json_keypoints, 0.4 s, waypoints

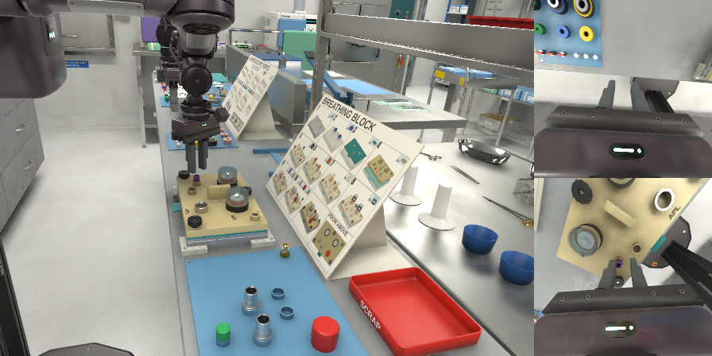R 397 44 959, 0 0 -100, -80 -60 0, 24. L 368 390 1020, 0 0 -100, 0 -100 0, 27. Base. Camera 297 -837 1321, 27 87 -40, 96 -28 6
{"right": {"points": [396.7, 44.1, 1079.3, 414.3, 56.9, 959.2, 378.9, 30.4, 959.3]}, "left": {"points": [367.6, 389.7, 1140.4, 368.1, 366.2, 1020.4, 368.0, 413.0, 1020.4]}, "base": [0.0, 0.0, 0.000]}

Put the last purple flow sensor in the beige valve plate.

{"right": {"points": [391.9, -58.8, 1081.7, 407.6, -43.4, 961.7, 376.4, -74.9, 961.7]}, "left": {"points": [367.5, 388.1, 1141.0, 367.9, 364.8, 1021.0, 367.9, 411.6, 1021.1]}}
